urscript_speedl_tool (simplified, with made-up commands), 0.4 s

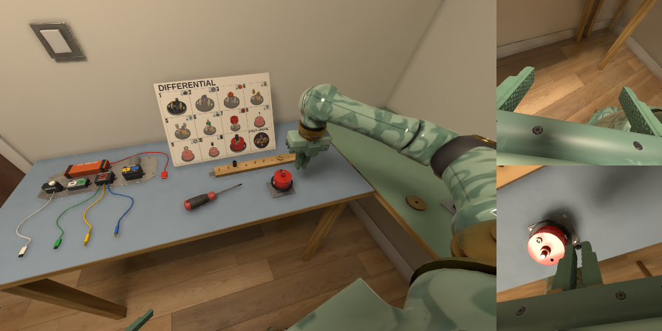R 165 417 419, -1 100 2, 99 0 13, 8. L -211 625 40, 45 52 73, 88 -9 -48, 110. Base. Camera 1323, 0 71 71, 100 0 0

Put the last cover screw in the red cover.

right: speedl(in_tool([-0.056, -0.105, 0.019, -0.01, -0.01, -0.29]), a=5)
right: rq_move(238)
left: speedl(in_tool([0.000, 0.000, 0.000, 0.00, 0.00, 0.00]), a=5)
left: rq_move(0)
set_base([0.000, 0.000, 0.000])
